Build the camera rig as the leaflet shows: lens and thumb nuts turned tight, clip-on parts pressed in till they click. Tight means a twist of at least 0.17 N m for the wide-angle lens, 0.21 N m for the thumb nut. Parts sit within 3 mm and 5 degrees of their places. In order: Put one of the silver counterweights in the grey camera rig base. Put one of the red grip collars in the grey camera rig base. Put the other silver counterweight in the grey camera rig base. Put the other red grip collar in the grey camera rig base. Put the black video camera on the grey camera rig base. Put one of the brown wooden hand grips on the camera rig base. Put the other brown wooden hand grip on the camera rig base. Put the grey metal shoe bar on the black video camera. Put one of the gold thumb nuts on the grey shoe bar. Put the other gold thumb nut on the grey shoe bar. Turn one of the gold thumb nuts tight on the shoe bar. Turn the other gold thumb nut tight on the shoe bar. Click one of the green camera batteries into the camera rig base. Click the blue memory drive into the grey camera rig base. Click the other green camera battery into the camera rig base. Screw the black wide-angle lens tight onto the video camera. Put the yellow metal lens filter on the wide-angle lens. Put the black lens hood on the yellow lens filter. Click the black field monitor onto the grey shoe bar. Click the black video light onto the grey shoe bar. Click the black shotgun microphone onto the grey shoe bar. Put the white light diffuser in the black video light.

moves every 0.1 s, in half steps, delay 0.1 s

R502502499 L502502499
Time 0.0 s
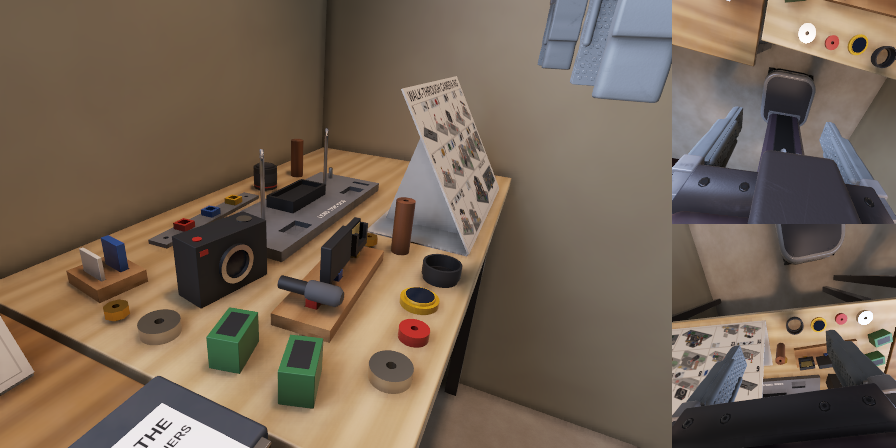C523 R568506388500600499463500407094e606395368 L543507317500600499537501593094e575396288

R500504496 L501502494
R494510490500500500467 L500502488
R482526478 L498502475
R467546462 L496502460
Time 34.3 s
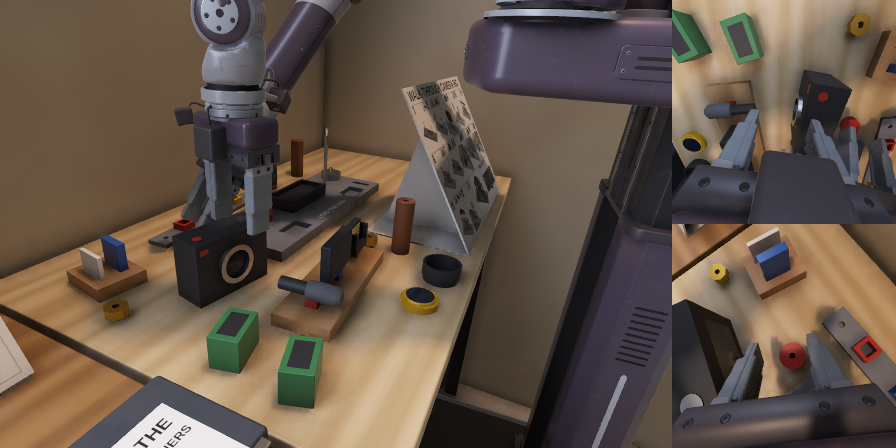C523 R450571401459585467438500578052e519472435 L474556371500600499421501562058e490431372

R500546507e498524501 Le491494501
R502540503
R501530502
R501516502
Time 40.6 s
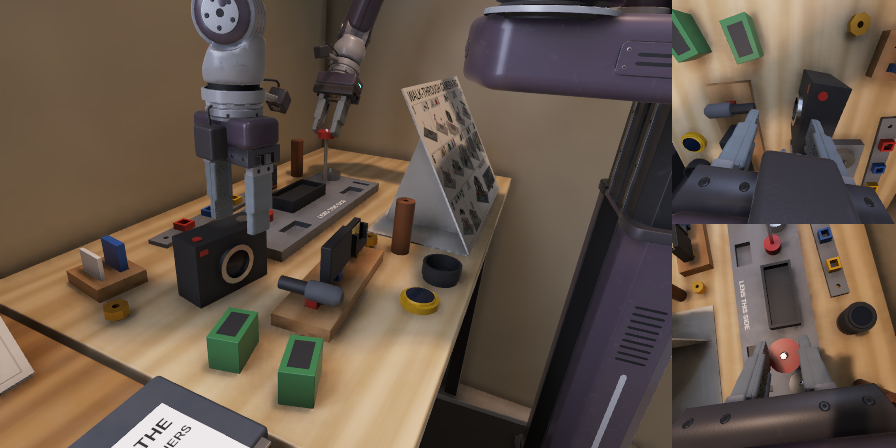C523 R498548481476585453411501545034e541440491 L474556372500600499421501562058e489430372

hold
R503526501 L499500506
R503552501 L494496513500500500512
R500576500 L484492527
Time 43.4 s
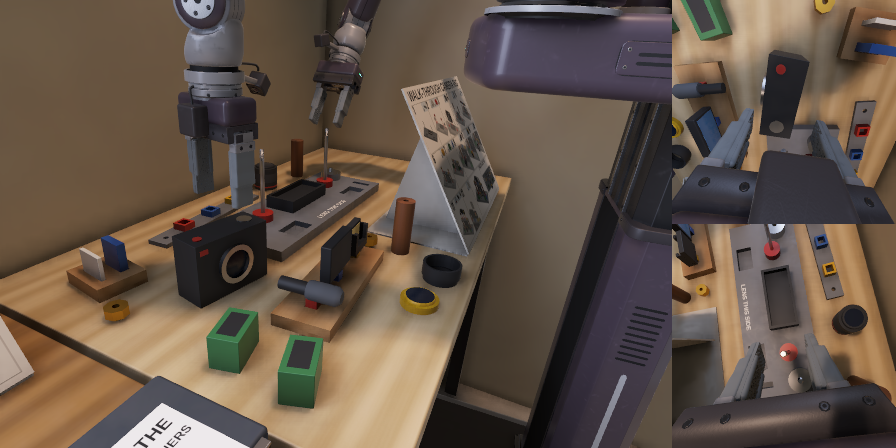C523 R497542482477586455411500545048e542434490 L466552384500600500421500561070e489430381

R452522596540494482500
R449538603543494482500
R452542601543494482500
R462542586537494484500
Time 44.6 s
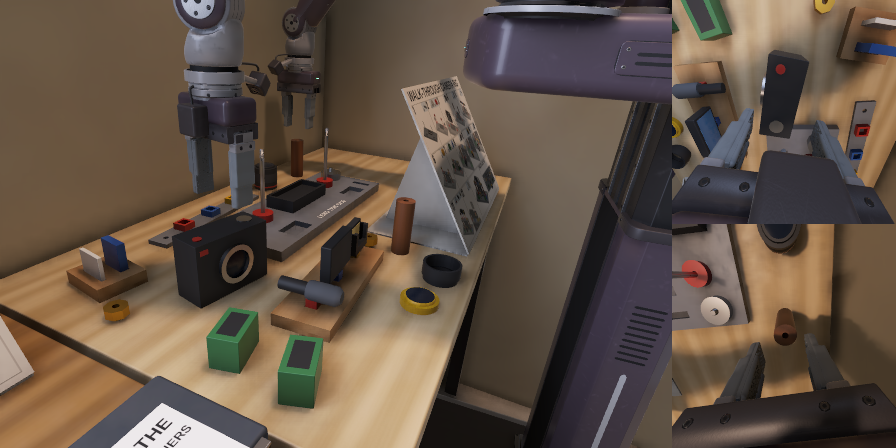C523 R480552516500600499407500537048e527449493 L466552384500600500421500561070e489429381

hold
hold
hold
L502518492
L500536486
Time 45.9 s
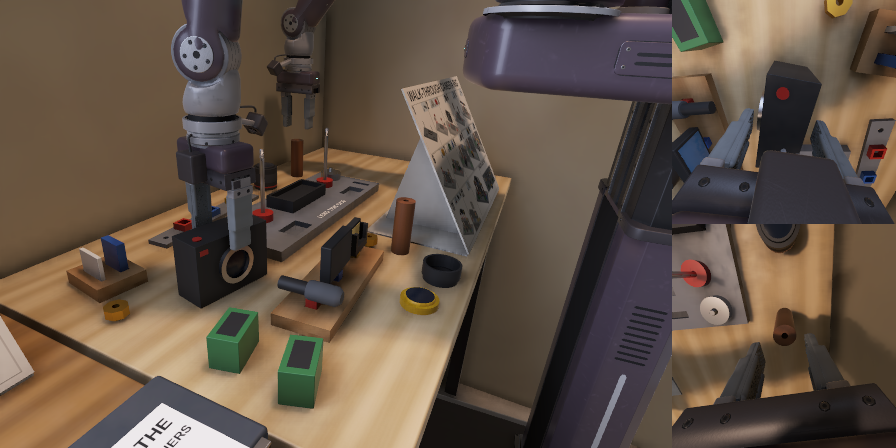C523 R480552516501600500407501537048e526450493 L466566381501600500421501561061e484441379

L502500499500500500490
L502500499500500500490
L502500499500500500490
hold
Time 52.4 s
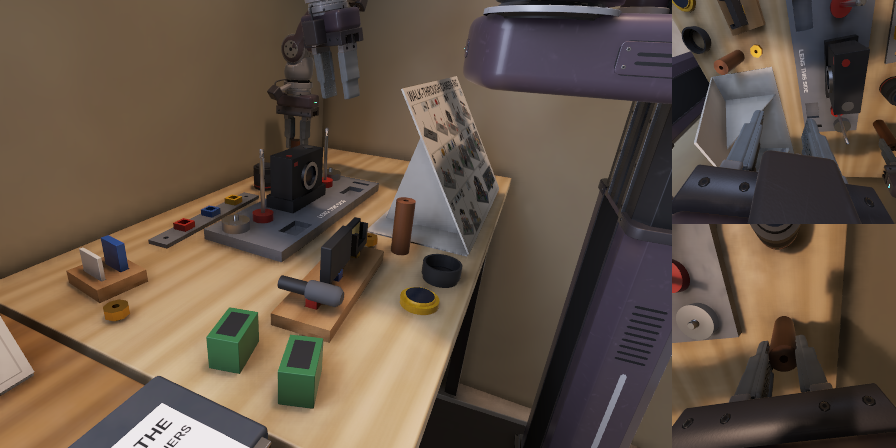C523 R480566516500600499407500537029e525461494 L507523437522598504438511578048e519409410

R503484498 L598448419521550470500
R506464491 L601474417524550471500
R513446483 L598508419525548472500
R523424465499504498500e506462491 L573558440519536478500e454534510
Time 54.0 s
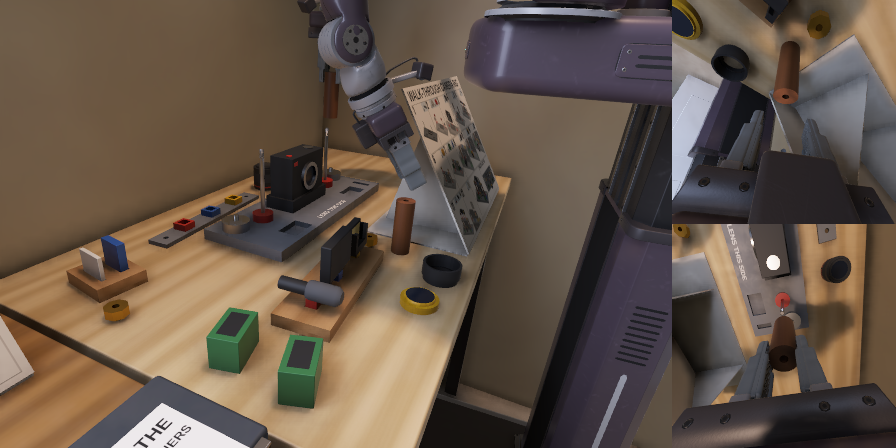C523 R501522486500600500411500545029e546415473 L536552413552585507486501599048e504434409

L503502498
R501502497
R498508489
R493514481
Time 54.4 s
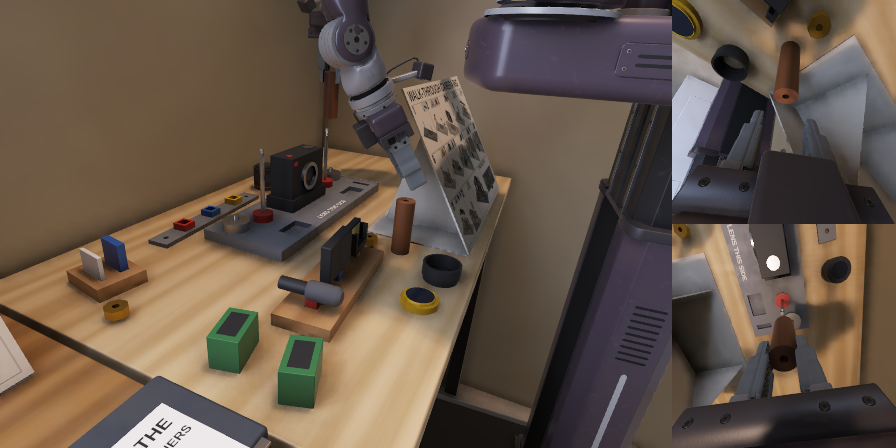C523 R500522486500600500411500545029e546415473 L536552413552585507486501599048e504434409

R493518481502500499500
R496520486
R498516494
R501512497
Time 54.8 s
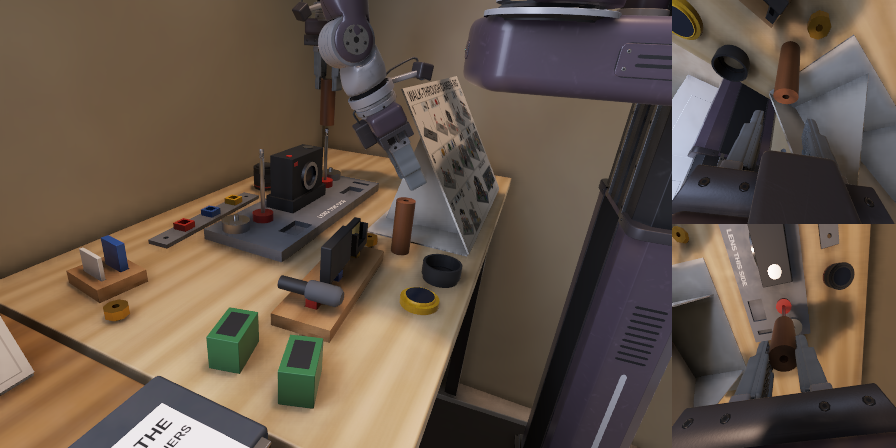C523 R499526482501600500411501545029e544417471 L536552413552585507486501599048e504434409

R502512499
R502516499
R502518499
R502520499
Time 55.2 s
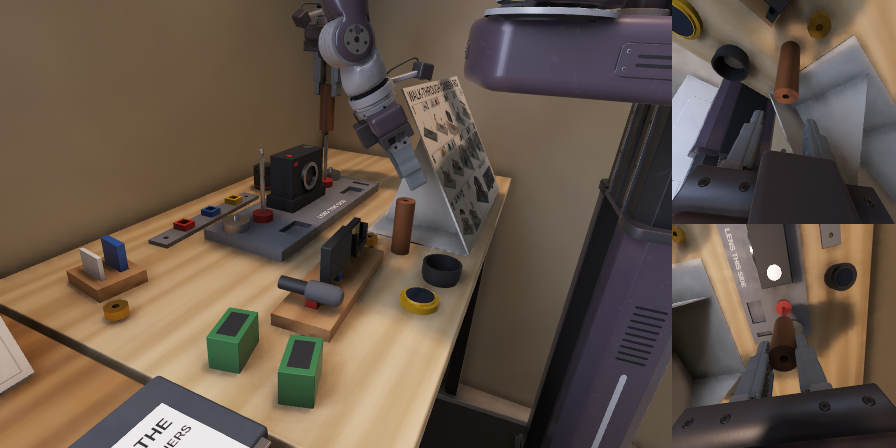C523 R499529482501600500411501545029e542419472 L536552413552585507486501599048e504434409

R502520499
R502516499
R502510499
hold
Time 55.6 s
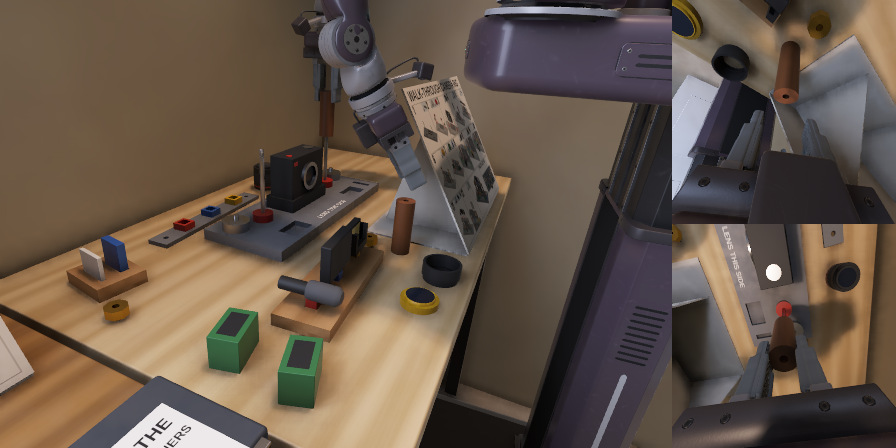C523 R499531482501600500411501545029e541421472 L536552413552585507486501599048e504434409

hold
hold
R504506502
R505504504
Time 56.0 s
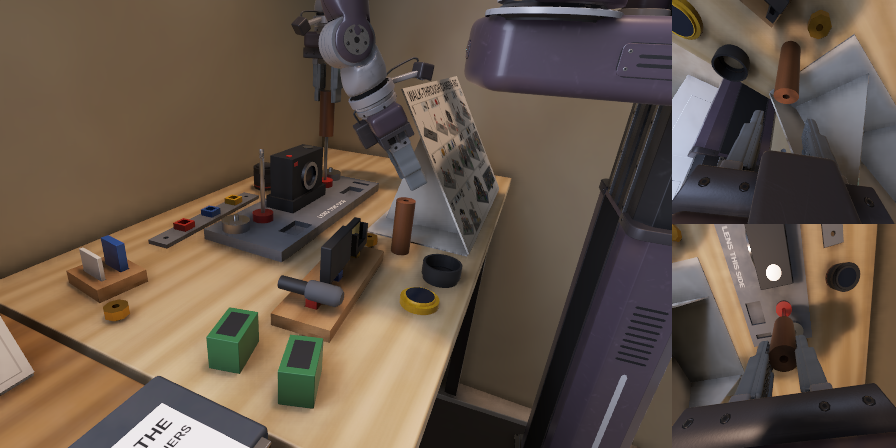C523 R499531482501600500411501545029e540421472 L536552413552585507486501599048e504434409

R502504499
R498502494
R497500495
R498500501
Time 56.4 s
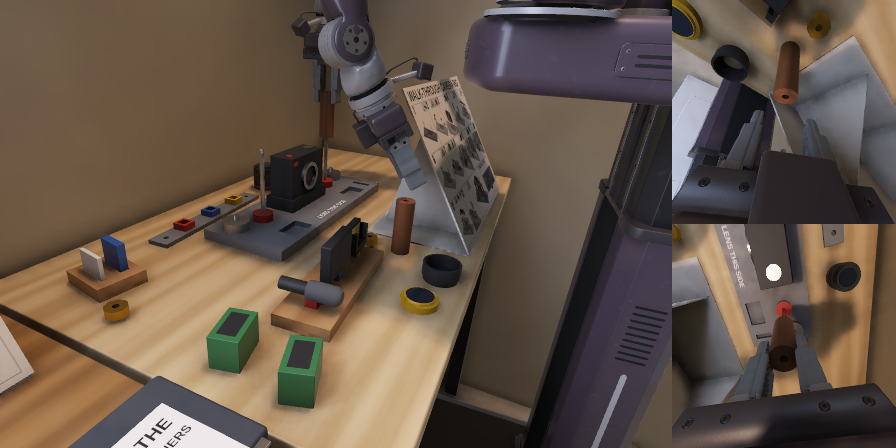C523 R499532482502600501411501545029e540421472 L536552413552585507486501599048e504434409

R503500501
R508500497
R505500497
R502500499
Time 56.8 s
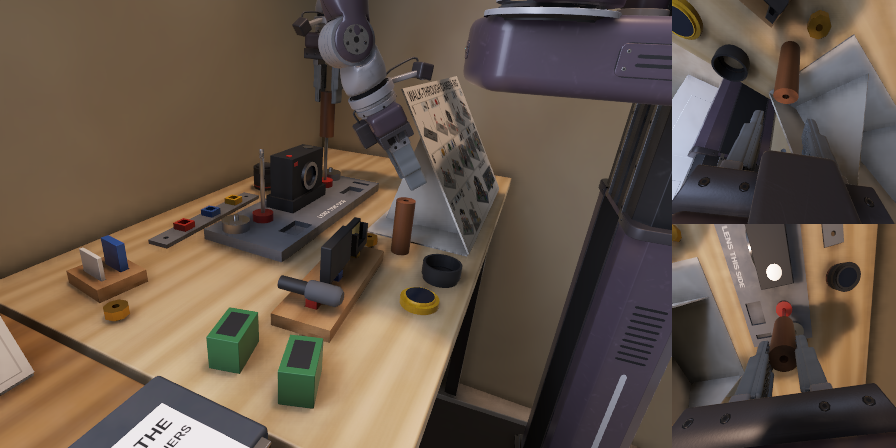C523 R499532482500600500411500545029e541421472 L536552413552585507486501599048e504434409

R500504500
R500506500
hold
R502502499
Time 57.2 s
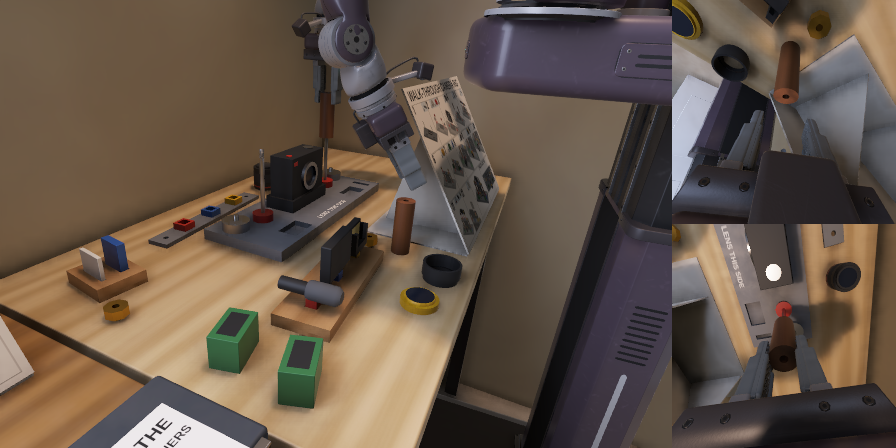C523 R499532482501600500411501545029e540421472 L536552413552585507486501599048e504434409

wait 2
R502522499 L502520499
R502546499 L501538497497500499500
R500570500 L501550497
R502582499 L501552497
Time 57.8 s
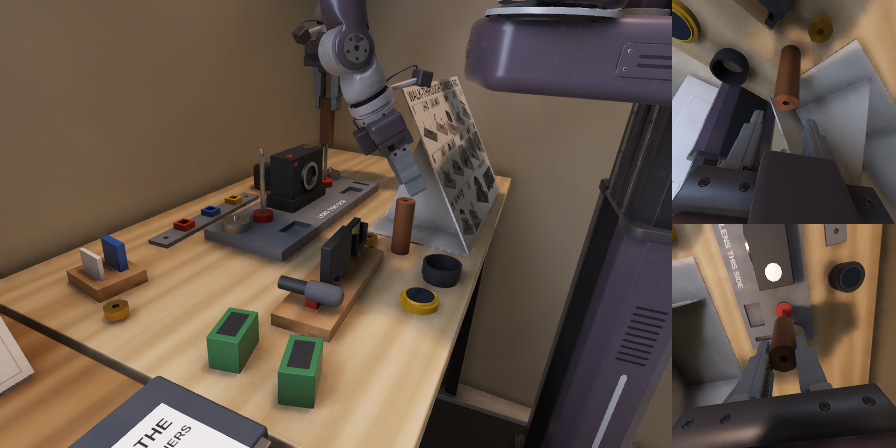C523 R499537482501600500411501545029e538424473 L536556412552585506486502599048e503438410

R502580499 L502546499
R501566497 L502532499
R501548497 L502518499
R501530497 L502506499501498502460
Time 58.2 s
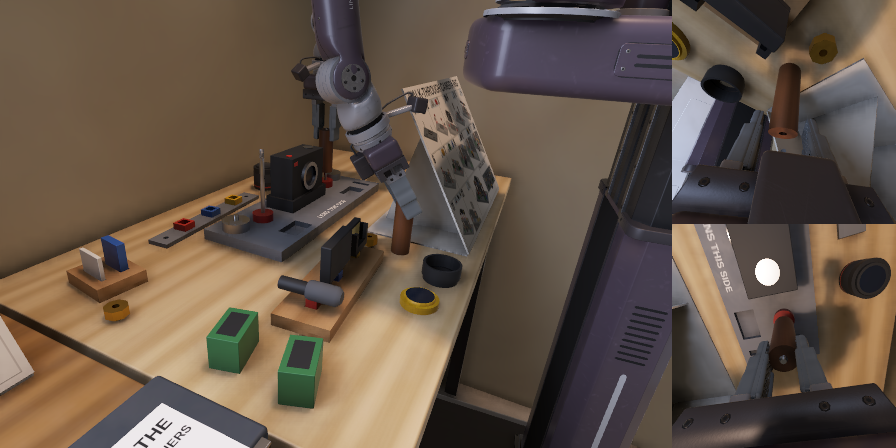C523 R499553482501600500411501545029e532436474 L536565412553585505486502599048e501447412

R501514497 L501502497500500500460
L501502497500500500460
L502502499500500500490
R501502497500500500513 L502502499500500500490
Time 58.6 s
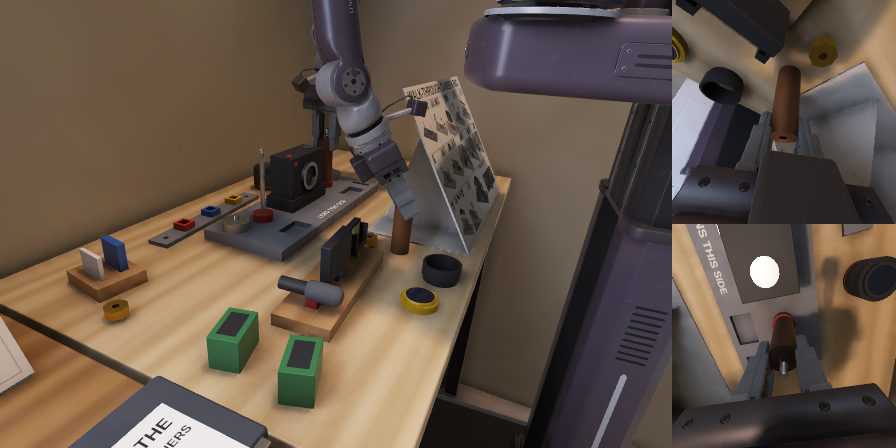C523 R499557482501600500411501545029e531439474 L536565412552585506486502599030e501448412

L502502499500500500490
hold
hold
hold
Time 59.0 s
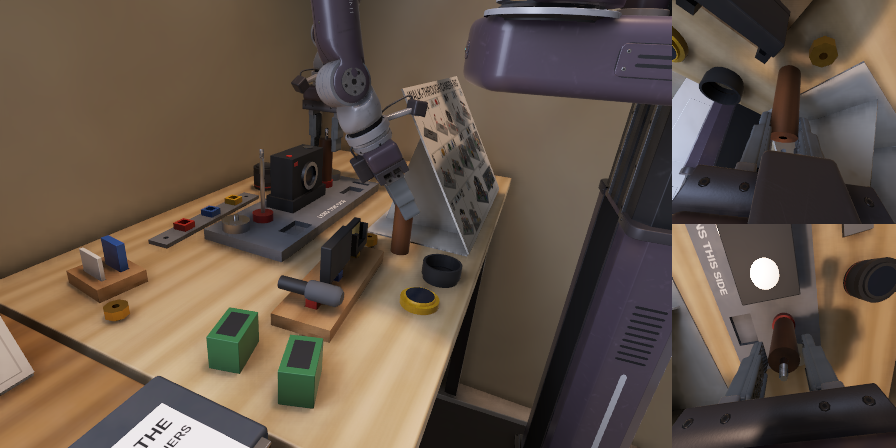C523 R499557482501600500411501545042e531439474 L536565412552585506486502599030e501448412

hold
R503500501
R502492499 L502496499
R502480499 L499486498500498500500
R502456499 L487466501499492503500
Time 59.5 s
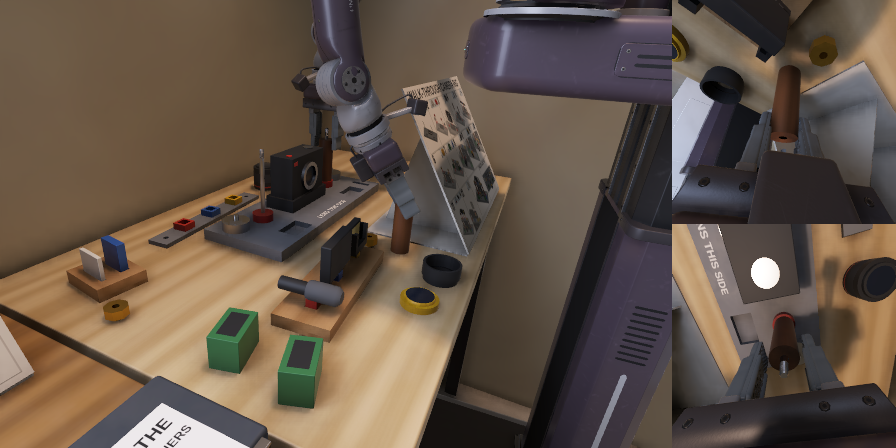C523 R499556482501600500411501545042e531439474 L536564412552585506486502599030e501447412

R508436495500496500500 L468448506497482507500
R534438476500480500500 L438434511495466508500
R561460454500464500500 L411426516494452509500
R579504441500452500500 L393424518496442509500
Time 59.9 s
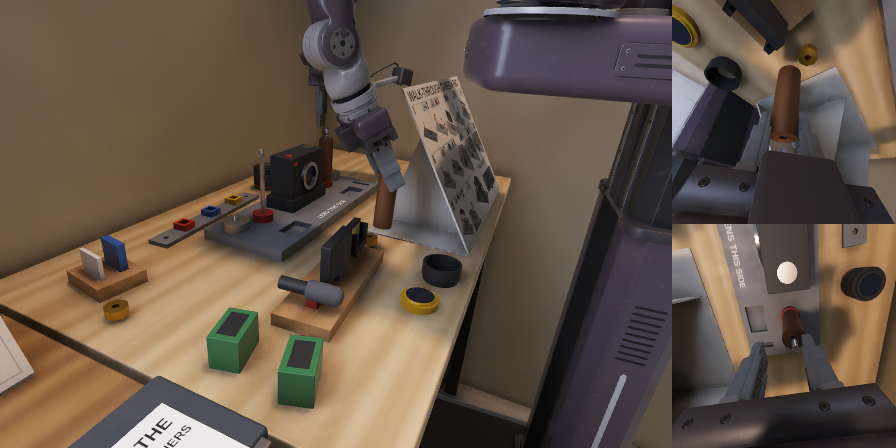C523 R503544479500600501407500536042e536428472 L525552414546588513467503594030e501435406

R584542438499448498500 L385426520498438508500
R571560448499456498500 L383428521500436504500
R554562461497466499500 L379426522504434502500
R531548478498480501500 L380430523507434500500
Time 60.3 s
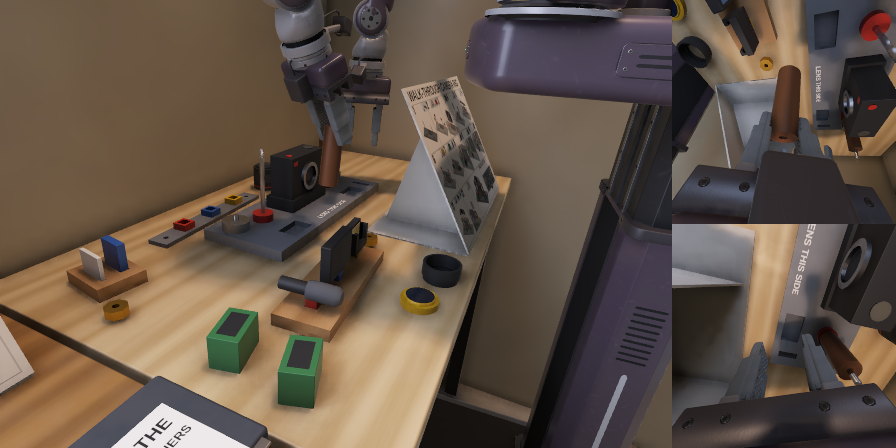C523 R519552467500600501400500503042e540428466 L501536419531590530428502570030e501420395

R515528490500492500500 L385436523509436499500
R507514496 L394448519510442496500
L412462515510452496500
R502502499 L443480510508468497500
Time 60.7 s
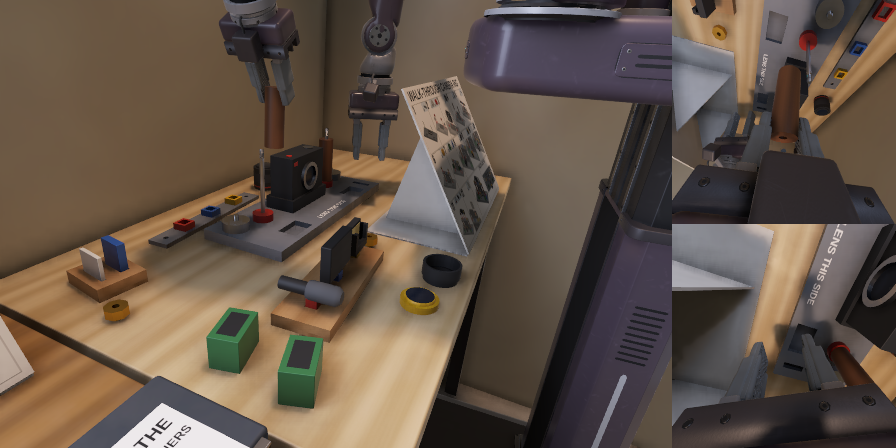C523 R522557465500600500400500497042e538433464 L477524423516588545405500532030e502414388

L469494508506482498500
L489502505
hold
L502502499
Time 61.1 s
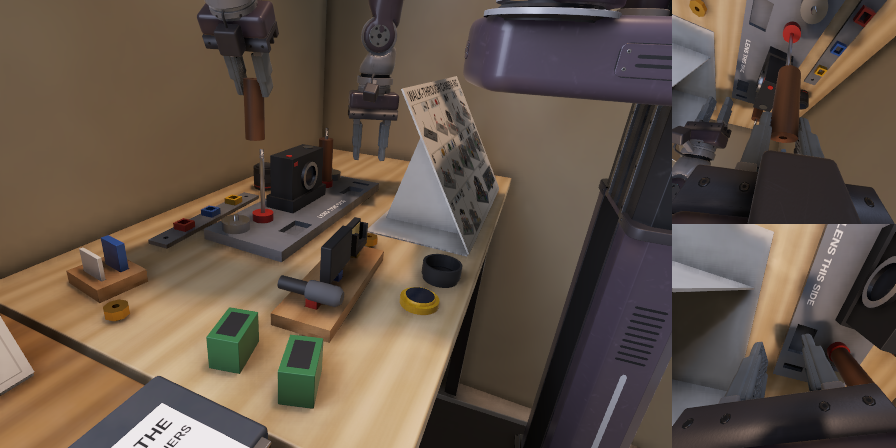C523 R522557465500600500400500497042e538433464 L471523425511586550402501520030e500414386

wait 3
L504502502
hold
hold
L503500501
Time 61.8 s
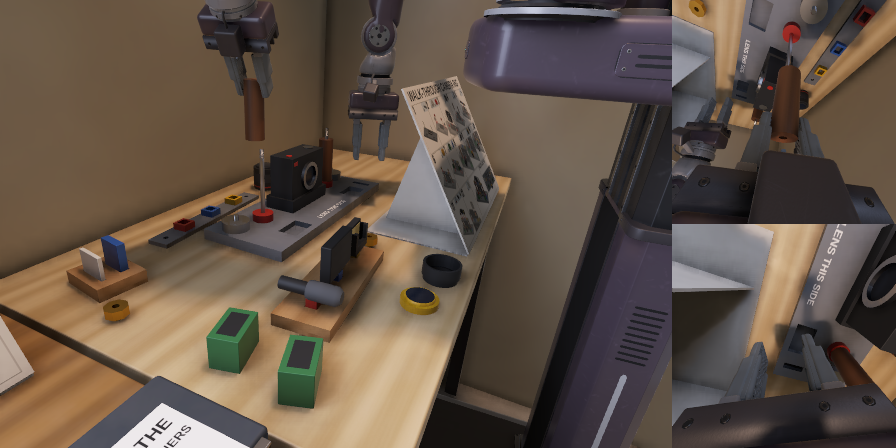C523 R522557465500600500400500497042e538433464 L471523425511586550402501521030e500414387

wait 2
L507508515
L511514529499500498500
L511518529
L507520519
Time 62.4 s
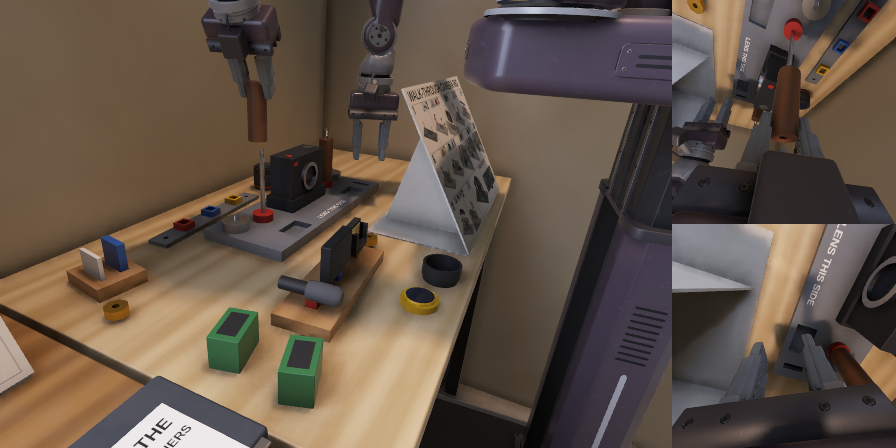C523 R522557465500600500400500497042e538433464 L472524428512586549402501521030e500415389

L505518508
L501512502
L502512499
L502516499
